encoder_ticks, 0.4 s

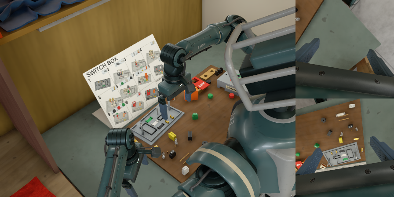R joints 112 8 -83 96 -67 97 -89, 349 47 273, 0 0 -100, 0 100 0, 110. L joints 78 83 -67 134 103 -95 82, 301 287 161, -3 -13 -99, -49 87 -10, 110. Torso joints 394. Base. Camera -182 577 957, 61 -47 -64, -68 -72 -12
3323,2135,1101,3141,1285,3149,1037,110,2936,2988,1291,3573,3221,972,2978,110,394,0,0,2048

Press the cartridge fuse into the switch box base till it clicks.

3322,2135,1100,3142,1284,3147,1037,110,3095,2892,1126,3611,3182,966,3164,110,395,0,0,2048
